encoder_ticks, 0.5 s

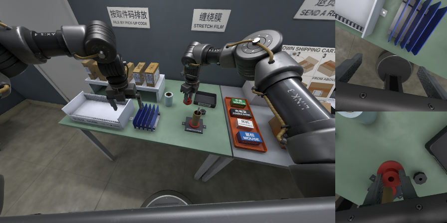R joints 105 5 -126 59 -67 30 -74, 652 -156 127, -1 0 -100, 63 -78 -1, 31. L joints 111 23 -100 103 -84 18 169, 513 168 212, 0 0 -100, 0 -100 0, 110. Torso joints 722. Base. Camera 129 -4 597, 67 -3 -74, -5 -100 0
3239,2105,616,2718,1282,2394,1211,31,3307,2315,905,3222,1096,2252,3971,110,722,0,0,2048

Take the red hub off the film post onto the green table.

3124,2085,613,2636,1331,2332,1290,21,3307,2316,906,3223,1096,2252,3972,110,723,0,0,2048
